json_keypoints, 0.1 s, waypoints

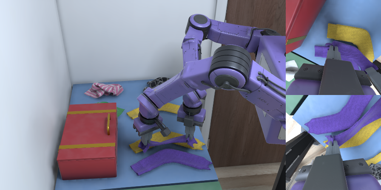R 371 48 83, 0 -1 -100, 96 -27 0, 4. L 535 92 82, 10 -14 -98, -81 -59 0, 3. Base. Camera 435 950 890, 10 -82 -57, -99 -11 -2
{"right": {"points": [371.1, 48.8, 203.0, 359.2, 50.8, 83.1, 382.0, 44.4, 83.0]}, "left": {"points": [522.9, 108.8, 200.6, 525.9, 85.1, 82.5, 544.7, 98.9, 82.5]}, "base": [0.0, 0.0, 0.000]}

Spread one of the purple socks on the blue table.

{"right": {"points": [363.4, 86.1, 172.5, 352.3, 88.6, 52.6, 371.7, 82.8, 52.4]}, "left": {"points": [515.6, 148.9, 169.9, 518.6, 125.4, 51.8, 535.5, 136.7, 51.8]}, "base": [0.4, 0.0, 0.000]}
